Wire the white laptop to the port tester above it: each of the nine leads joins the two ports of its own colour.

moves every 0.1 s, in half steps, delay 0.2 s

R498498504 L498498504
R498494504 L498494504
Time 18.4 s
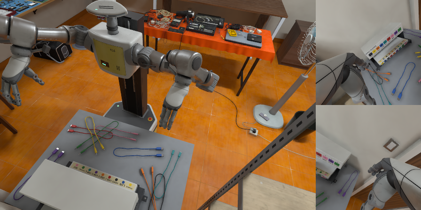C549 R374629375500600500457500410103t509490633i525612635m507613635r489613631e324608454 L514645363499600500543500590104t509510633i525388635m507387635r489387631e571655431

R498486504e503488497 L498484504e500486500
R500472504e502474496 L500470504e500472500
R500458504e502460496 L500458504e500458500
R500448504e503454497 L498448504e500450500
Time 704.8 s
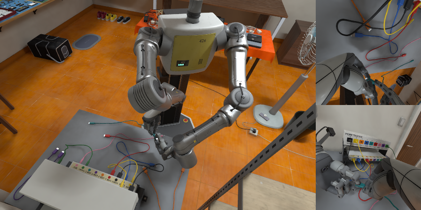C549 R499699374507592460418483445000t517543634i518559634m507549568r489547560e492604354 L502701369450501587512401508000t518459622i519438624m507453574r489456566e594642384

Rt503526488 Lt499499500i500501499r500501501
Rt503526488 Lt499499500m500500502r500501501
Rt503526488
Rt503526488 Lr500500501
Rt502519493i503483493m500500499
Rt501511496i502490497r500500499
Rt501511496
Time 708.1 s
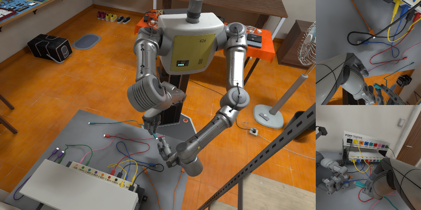C549 R499697374507591460418483446000t517542634i517560635m507549567r489547560e491602354 L507701361450501587512401508016t516472622i517426624m507453580r489456572e589642384

R410500461498536495500 L576420469454526505500
R393510455498542495500t501510497i502491497e375460528 L582398474447532506500
R390512456497544497500t501512496i502489496e363474539 L582388489444532507500
R391512454497546497500t501514495i502487495e343492554 L582378504442534506500
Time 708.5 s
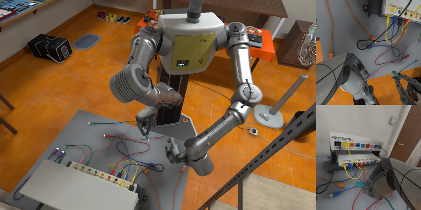C549 R487693368502591459410484460000t517542634i517560635m507549567r489547560e475593356 L518691354461519590516405528016t516472622i517426624m507453580r489456572e601631380

R391512454495546496500t501516494i502485494e342508566 L576374522444534507500
R387512453495544496500t502517493i503483493e358514574 L566372534445534505500
R389512454495544496500t502519492i504481492e392512567 L559374545445534505500
R390512452495544498500t502519492e422508555 L556372550443542505500
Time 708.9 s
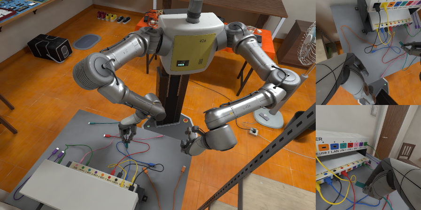C549 R463696358492591458401487491000t517543634i517560635m507549567r489547560e445590367 L535669353480555581530425558016t516472622i517426624m507453580r489456572e626608380

R396514453495542498500t502518493i501481492e439518547 L557374553444550503500
R411524459495536498500t502517493 L557374553443558500500
R427534467496528498500t501517493 L556376554441562495500
R460542477497516501500t502518493 L556376556439566494500
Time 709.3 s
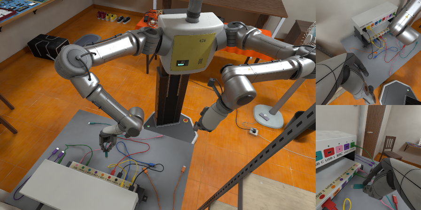C549 R440700348481590460403490523000t518545633i524559635m507549567r489547560e426593379 L548644362497584555552454572016t516472622i517426624m507453580r489456572e645588390

R487544490t502518493 L557378557439566494500
R500542496t502518493 L560380556439566494500
R503532497t502518493 L560382556440566492500e568464582
R503518499t502518493 L559388553442564493500e567474588
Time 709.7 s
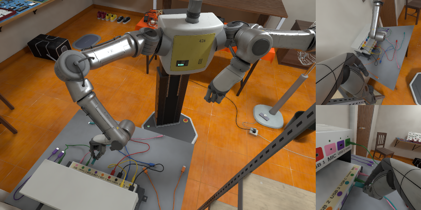C549 R429708343476589462407491536000t518544633i519560635m507549567r489547560e425599379 L560619371515598509581482556016t516472622i517426624m507453580r489456572e659574404

Rt501515494i501484493 L554400549448558494500
Rt500509497i500490496 L542424537460542495500
Rt500507498i501492497 L527452523476528495500
Rt500507498 L514476508490514498500
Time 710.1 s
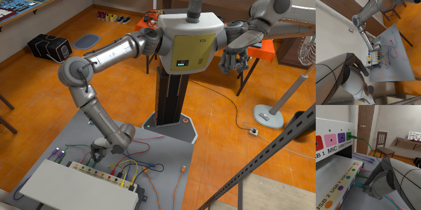C549 R429713342476589461407491536000t518544634i518560635m507549567r489547560e426603377 L572596379513591460598495520016t516472622i517426624m507453580r489456572e673569422

R500500500t500508497
Rt500508497
hold
R500496504499500497500
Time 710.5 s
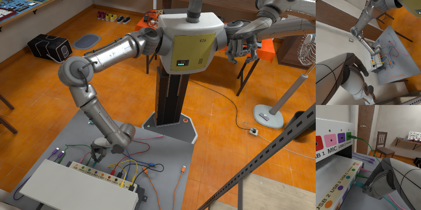C549 R429713342476589461407491536000t517543634i518560635m507549567r489547560e426603377 L575589381508585448600495508016t516472622i517426624m507453580r489456572e677569428

R498496504497496492500
R497498503493492486500
R495498502492488483500
R494498504492490483500
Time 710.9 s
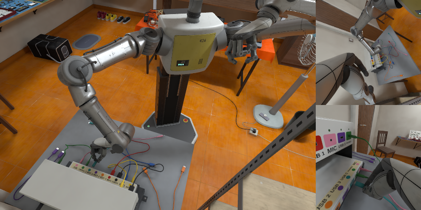C549 R429713342479589460407493535000t517543634i518560635m507549567r489547560e425602379 L575590381509585449600495509016t516472622i517426624m507453580r489456572e677569428

R497498503496494489500
R499498502498496495500
hold
R502498501500500500500
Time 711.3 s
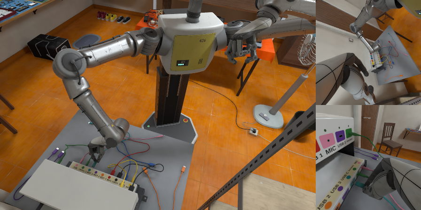C549 R428714342491589455404505529000t517543634i518560635m507549567r489547560e419599384 L575589381509585449600495509016t516472622i517426624m507453580r489456572e677569428

hold
hold
hold
R501496503498498495500t501509497i502491497
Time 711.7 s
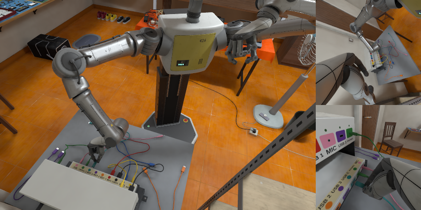C549 R428714341492589455404505528000t517543634i518560635m507549567r489547560e419599385 L575590381509585449600495509016t516472622i517426624m507453580r489456572e677569428

R499496502498498490500t501510497i502490497
R499496502497498492500t501510496i502489496
R499498502t501508498i501491497
R500498500t500506499i500494498m500500502r500499501
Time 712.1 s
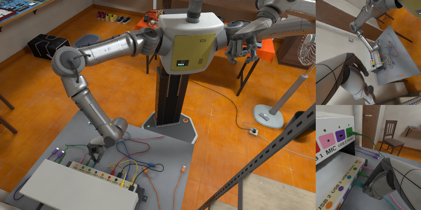C549 R428713341495589455404509527000t517544634i518560635m507549567r489547560e418599386 L575590381509585449600495509016t516472622i517426624m507453580r489456572e677569428

R499498497t500506498m500499503r500498502
R500498496
R499498497500500500500t500507498i501493498m500499503r500499503
R501498498m500500503
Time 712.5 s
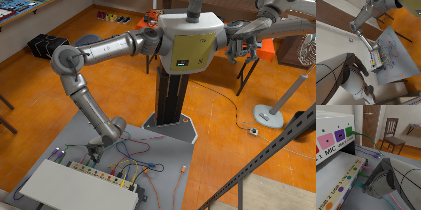C549 R428713341497589454404510527000t517543634i517560635m507548569r489546561e417598387 L575590381509585449600495509016t516472622i517426624m507453580r489456572e677569428

Rm500500503r500500502
Rm500500502r500500502
Rm500500502
Ri501493498r500499502
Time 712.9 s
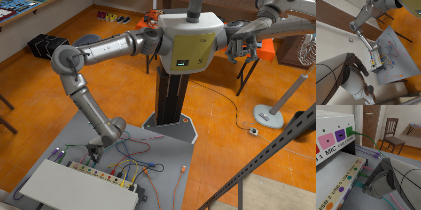C549 R428714341497589454404510527000t517543634i517560636m507547573r489545564e417598387 L575590381509585449600495509016t516472622i517426624m507453580r489456572e677569428

R499498497
R500498496m500500501
R498498495t501508497i501492497
R499498493t501508497
R499498493
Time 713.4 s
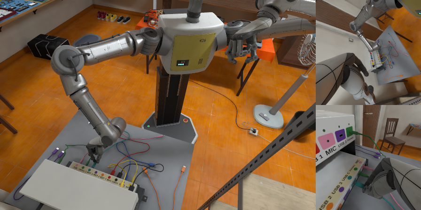C549 R428714341497589454404510527000t517543635i517559636m507547575r489544567e417598387 L575590381509585449600495509016t516472622i517426624m507453580r489456572e677569428

R500498491
R498498490
R498498490
hold
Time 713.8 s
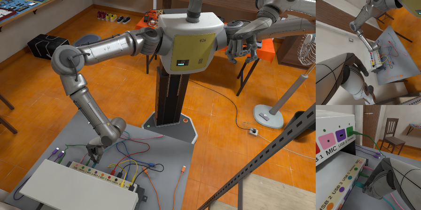C549 R428714341497589454404510527000t517543634i518559635m507547575r489544567e417599387 L575589381509585449600495509016t516472622i517426624m507453580r489456572e677569428

hold
R498498490497500497500t501508498i501493498m500500501r500500501
R497498488t501508498
R495498487497500497500t501508498
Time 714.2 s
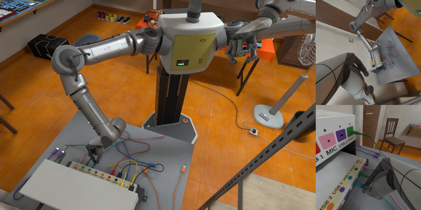C549 R428714341497589455404510527000t517543634i518559635m507547575r489544567e417599387 L575589382509585449600495509016t516472622i517426624m507453580r489456572e677569428

Rt501508498
R497498488t501508498
R496498485t501508497
hold
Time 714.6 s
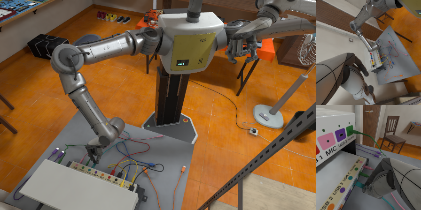C549 R428714340499589454405513527000t517543635i517559636m507547576r489544568e416598388 L575589382509585449600495509016t516472622i517426624m507453580r489456572e677569428

R497496483
hold
hold
hold
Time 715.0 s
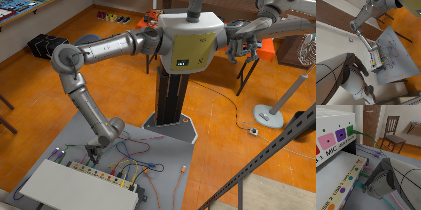C549 R428714340499589454405513527000t517543634i517559636m507547576r489544568e416598388 L575589382509585449600495509016t516472622i517426624m507453580r489456572e677569428

hold
R497498483
R495498482
R496498480
R494498480t501510497i502491497
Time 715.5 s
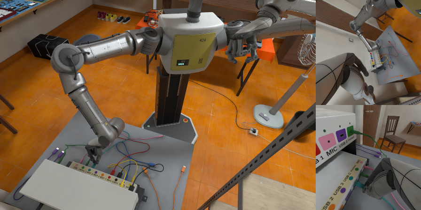C549 R428713340499589454405513527000t517543634i517559636m507547576r489544568e416598388 L575589382509585449600495509016t516472622i517426624m507453580r489456572e677569428

R495500478t501511497i502490496 L498500499
R495500478
R494500480t501508498i501492498
hold
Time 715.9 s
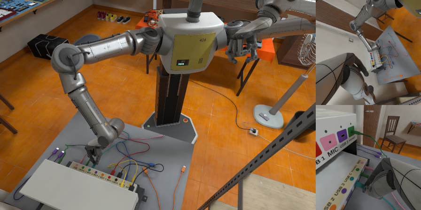C549 R427713339499589454405513527000t517543634i517559635m507547576r489544568e416598388 L575589382509585449600495509016t516472622i517426624m507453580r489456572e677569428

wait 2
R495502478t501511497i502490496
Rt501512497i502489496m500500499r500500499
R496502480t501511496i502490496
R496502485t501509497i502492497
R498500490t501508497
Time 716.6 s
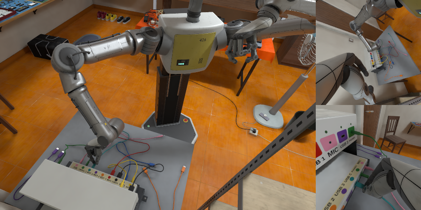C549 R427713339499589455405513527000t517543635i517559636m507547576r489544568e416598388 L575589382509585449600495509016t516472622i517426624m507453580r489456572e677569428

R498500495t501508498m500500501r500500501
R499500497
R500500500
R501500503
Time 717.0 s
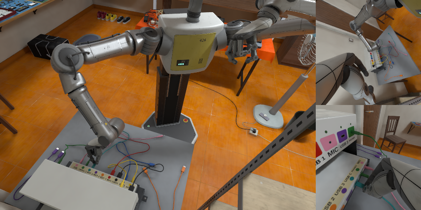C549 R428713339499589454405513527000t517544634i518560636m507547576r489544567e416598388 L575590381509585449600495509016t516472622i517426624m507453580r489456572e677569428

R501498503
R501498503
R500498504
hold
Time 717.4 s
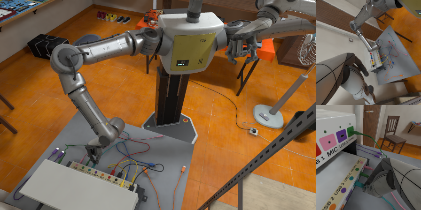C549 R428713340499589454405513527000t518545635i518560636m507547576r489544568e416598388 L575590381509585449600495509016t516472622i517426624m507453580r489456572e677569428

Rt501507497
Rt501508497
Rt501507498
Rt501507498
R501498503t500503499i500496499m500500501r500500501
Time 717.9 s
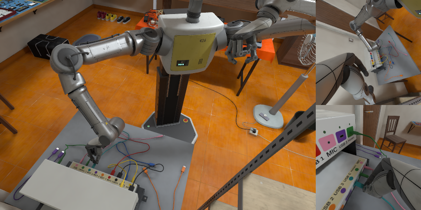C549 R428713340499588453405513527000t518545634i518558635m507547576r489544568e416598389 L575590381509585449600495509016t516472622i517426624m507453580r489456572e677569428

Rt499496499i499504500m500500503r500500502
Rt498491500i498509501m500500504r500500503
R501494503t498490500i498510500
R503476503498502499500i499506500
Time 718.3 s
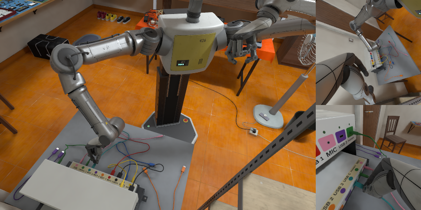C549 R428713340499588453405513527000t517544634i518557635m507547578r489544569e416598389 L575590381509585449600495509016t516472622i517426624m507453580r489456572e677569428

R508454510498506499500t500497500e498474510
R523438531500518500500
R541430550502534501500
R563436564502552501500
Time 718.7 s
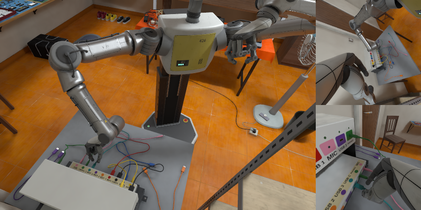C549 R428709341499588453405514528006t516534634i517566635m507548581r489544571e415595391 L575590381509585449600495509016t516472622i517426624m507453580r489456572e677569428

R575448563501560503500
R553470542503542503500
R523488517
hold
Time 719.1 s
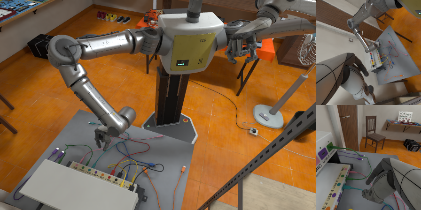C549 R438696352484588456419513557006t516534634i517566635m507548581r489544571e417592389 L575589382509585449600495509016t516472622i517426624m507453580r489456572e677569428

hold
hold
hold
Rt500499500i500503501
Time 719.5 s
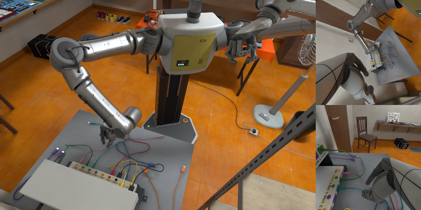C549 R441695354479589459423512563006t516534634i517566635m507548581r489544571e419592387 L575590381509585449600495509016t516472622i517426624m507453580r489456572e677569428

Rt498490502i499514503
Rt496474502i499529502
Rt494464500i500537499
Rt495467497i501530496
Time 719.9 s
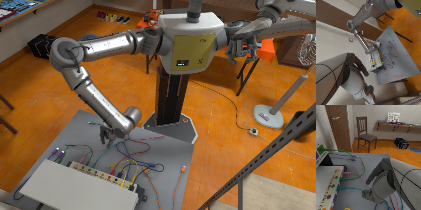C549 R441695354480589459423512563012t515531635i516572637m507548581r489544571e419592387 L575590381509585449600495509016t516472622i517426624m507453580r489456572e677569428

hold
hold
hold
hold
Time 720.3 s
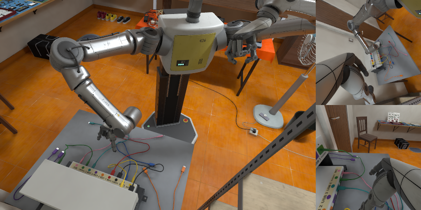C549 R441695354480589459423512563069t509492634i517608636m507548581r489544571e419592387 L575590381509585449600495509016t516472622i517426624m507453580r489456572e677569428

R539492507500530500500t501505501i500499500
R578486512500560500500t501509501i499495500
R600484508502574501500t502511501i500493500e569524431
R600486506504576502500t502510500i500496499e565524440
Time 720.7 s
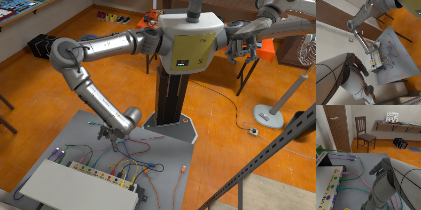C549 R443695355477589460428512568070t509491633i517607636m507548581r489544571e420593385 L575589382509585449600495509016t516472622i517426624m507453580r489456572e677569428

R599486506503576499500t502509498i500497498e555526452
R595486508503576499500t502509495i500496498
R593486508503576499500t502509493i499493496
R592486505503574499500t503509491i500491493
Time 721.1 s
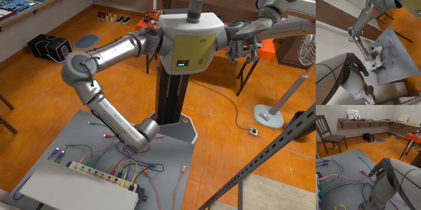C549 R462692357459589479472510596051t511506634i517598636m507548581r489544571e433597373 L575590381509585449600495509016t516472622i517426624m507453580r489456572e677569428

R591490498502574496500t502510493i500490491
R590492491502576496500t502510496i500490492
R586498480502576496500i501491495
R583502468502576496500t501504499i501491498
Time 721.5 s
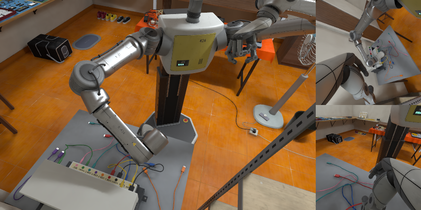C549 R481689358455589503524509597032t514518624i516586628m507548581r489544571e439603368 L575590381509585449600495509016t516472622i517426624m507453580r489456572e677569428

R580506460500576496500i501495500e518528490
R577508456499576497500t500502500i500495500e510524493
R578508454499576497500t501504500i501496500e507524494
R577510456500576496500i500496500
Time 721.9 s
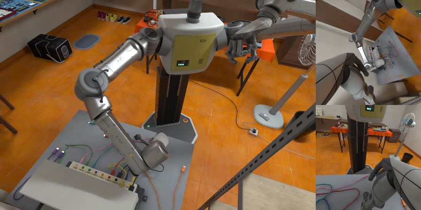C549 R498690353464589527570507571020t515525622i517575623m507548581r489544571e442608366 L575590381509585449600495509016t516472622i517426624m507453580r489456572e677569428

R577508456500576496500t500500499i500499500
R575508457500576496500t500505499i501494498m500500498r500500499
R571512456497576497500t500501500i500499500m500499500r500499500
R565520450497578497500t500502500i500497499
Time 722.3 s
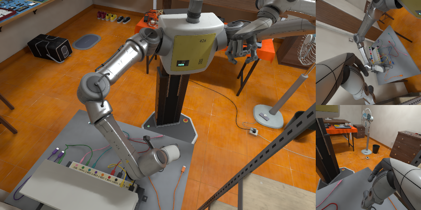C549 R515692344484589542597506525015t516528622i518571624m507547580r489544571e442613366 L575590381509585449600495509016t516472622i517426624m507453580r489456572e677569428

R548538438497576497500t500500501i500502501m500500501r500500501
R533560434497570497500i500502501
R516578446497554497500
R508584464496536498500
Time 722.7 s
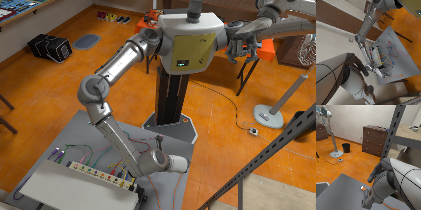C549 R529697333508589544596505473011t516530622i518569623m507547580r489543571e441616367 L575590381509585449600495509016t516472622i517426624m507453580r489456572e677569428

R503572484496518498500
R502554496
R499530502
R501510503
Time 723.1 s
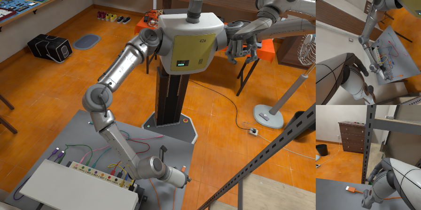C549 R532712324521590539585503448012t516530622i518571624m507547580r489544572e443627367 L575590381509585449600495509016t516472622i517426624m507453580r489456572e677569428

hold
hold
hold
hold
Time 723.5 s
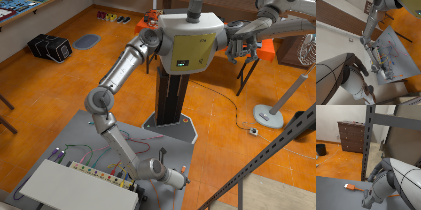C549 R532716324521590538585503447012t516530622i518571624m507547580r489544572e443630367 L575590381509585449600495509016t516472622i517426624m507453580r489456572e677569428

hold
hold
hold
hold
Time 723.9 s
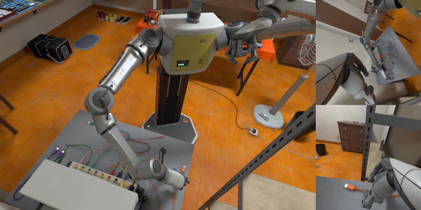C549 R532716324521590538585503447012t516530622i518571624m507547580r489544572e443630367 L575590381509585449600495509016t516472622i517426624m507453580r489456572e677569428

hold
hold
R502500505
R512510521
R525524538502498501500
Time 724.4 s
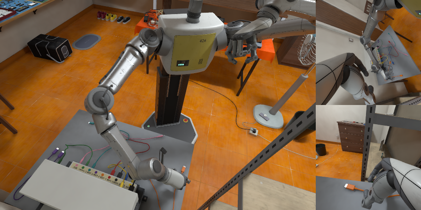C549 R532716324521590538585503447012t516530622i518571624m507547580r489544572e443630367 L575590381509585449600495509016t516472622i517426624m507453580r489456572e677569428

R533540548501496503500
R533546548499496502500
R524544535
R509536515
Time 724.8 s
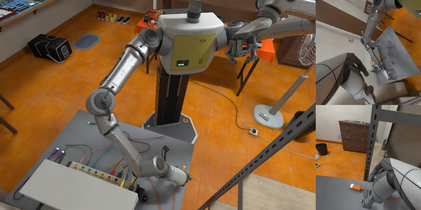C549 R536721330520590539585504448012t516530622i518571624m507547580r489544572e445633367 L575590381509585449600495509016t516472622i517426624m507453580r489456572e677569428

R501520503
hold
hold
Ri499501501
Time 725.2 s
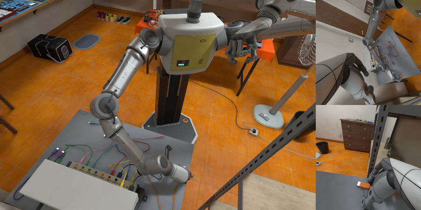C549 R539728334520590539586503449012t516531622i518570623m507547580r489544572e447638367 L575590381509585449600495509016t516472622i517426624m507453580r489456572e677569428

hold
hold
Ri499502501
Rt500501500i499500501 Lt500499500i500501500
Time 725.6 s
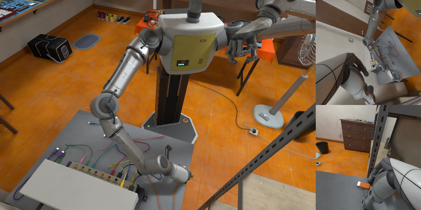C549 R539728334520590539586503449012t516531622i518570623m507547580r489544572e447638367 L575590381509585449600495509016t516472622i517426624m507453580r489456572e677569428

Rt501505500i500497501
Ri500496501
Rt501505500i501496500
Rt501505500i501496500
Rt501505500i500496501
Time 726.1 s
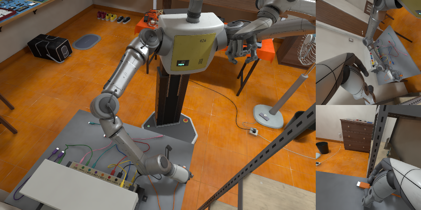C549 R539728334520590539586503449007t517534622i518567623m507547580r489544572e447638367 L575590381509585449600495509015t516471622i517427624m507453580r489456572e677569428

R498502504t500505498i500495498m500500499r500500499
Rt501513495i502488494m500500497r500500497
Rt502520491i504481489m500500496r500500497
Rt502520492r500500497
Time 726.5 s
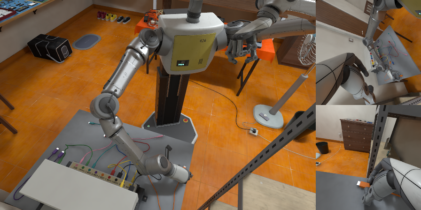C549 R539728334520590539586503449002t517537622i519565623m507547580r489544571e447638367 L575590381509585449600495509015t516471622i517427624m507453580r489456572e677569428

Rt502520492m500500497r500500497
Rt502520492m500500497r500500497
Rt502520492i504481490m500500497r500500497
R499494502t502520492m500500497r500501497
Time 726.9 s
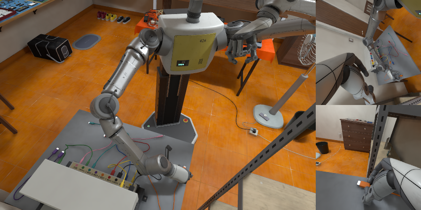C549 R539729334520590539586503449001t518538622i519564622m507547575r489544567e447638367 L575590381509585449600495509015t516471622i517427624m507453580r489456572e677569428

R498488504500498500500t502520492m500500497r500501497
R499472506500492500500t502519492i504482491m500500497r500501497
R500460513500484500500t501513495i503487494m500500497r500501497
R504454526500466500500t500508497i501492497m500500497
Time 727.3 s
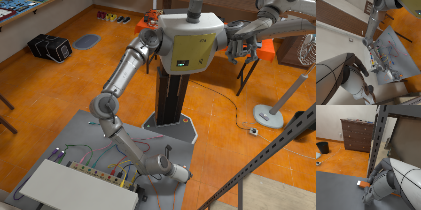C549 R539727334519590539587503450001t518538622i519564623m507547571r489545563e447637367 L575590381509585449600495509015t516471622i517427624m507453580r489456572e677569428

R506458540500448500500t500509497i501491496m500501498r500501499
R507462547502438501500t501511496i502489495
R506468549502434501500t501514495i503486494r500501500
R504472548502432501500t501516494i503484492
